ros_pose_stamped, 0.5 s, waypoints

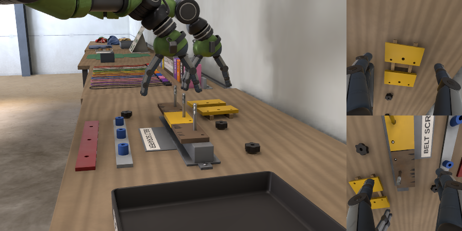R 468 72 101, 0 0 -100, -100 -1 0, 126, tips 0 -75 146, 12 73 147, -12 74 147. L 608 223 82, 0 0 -100, 99 14 0, 126, tips 0 75 146, 12 -74 146, -12 -74 146. Base. Camera 307 -892 280, 16 95 -25, 98 -17 -1
right_pose: {position: {x: 0.4684, y: 0.0721, z: 0.1008}, orientation: {x: 0.709, y: -0.705, z: 0.000, w: 0.000}}
right_gripper: {position: 0.1261}
right_thumb: {thumb_x: 0.0000, thumb_y: -0.0751, thumb_z: 0.1455}
right_index: {index_x: 0.0115, index_y: 0.0731, index_z: 0.1468}
right_middle: {middle_x: -0.0115, middle_y: 0.0735, middle_z: 0.1470}
left_pose: {position: {x: 0.6083, y: 0.2232, z: 0.0821}, orientation: {x: 0.654, y: 0.756, z: -0.001, w: 0.001}}
left_gripper: {position: 0.1261}
left_thumb: {thumb_x: 0.0000, thumb_y: 0.0749, thumb_z: 0.1455}
left_index: {index_x: 0.0115, index_y: -0.0739, index_z: 0.1465}
left_middle: {middle_x: -0.0115, middle_y: -0.0743, middle_z: 0.1464}
base: {forward: 0.0000, left: 0.0000, turn_left: 0.000}

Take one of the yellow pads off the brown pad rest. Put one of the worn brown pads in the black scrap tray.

right_pose: {position: {x: 0.4677, y: 0.0719, z: 0.0853}, orientation: {x: 0.711, y: -0.704, z: 0.002, w: -0.004}}
right_gripper: {position: 0.0997}
right_thumb: {thumb_x: 0.0000, thumb_y: -0.0575, thumb_z: 0.1449}
right_index: {index_x: 0.0115, index_y: 0.0562, index_z: 0.1462}
right_middle: {middle_x: -0.0115, middle_y: 0.0570, middle_z: 0.1464}
left_pose: {position: {x: 0.6076, y: 0.2241, z: 0.0387}, orientation: {x: 0.654, y: 0.756, z: 0.003, w: 0.003}}
left_gripper: {position: 0.1207}
left_thumb: {thumb_x: 0.0000, thumb_y: 0.0699, thumb_z: 0.1468}
left_index: {index_x: 0.0115, index_y: -0.0696, index_z: 0.1477}
left_middle: {middle_x: -0.0115, middle_y: -0.0702, middle_z: 0.1475}
base: {forward: 0.0001, left: 0.0001, turn_left: 0.000}
